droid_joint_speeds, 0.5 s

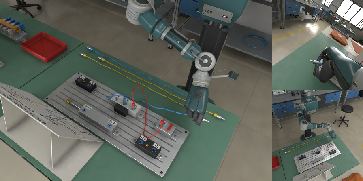R joints 88 10 -106 96 41 -61 97, 547 170 80, 6 19 -98, 98 19 9, 2, tips 18 34 106, 18 57 108, 7 45 62, -10 42 56, -22 42 51. Torso joints 667. Base. Camera 1082 217 782, -56 -35 -75, -56 83 3

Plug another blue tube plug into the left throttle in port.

[0.32, -0.21, -0.24, -0.28, 0.15, -0.10, -0.73, 1.00, 0.000, -0.003, 0.001, 0.000, 0.003, 0.002, 0.000, 0.000, 0.000, -0.001, 0.002, 0.000, 0.000, 0.000, 0.000, 0.000, 0.000, 0.000, 0.000]
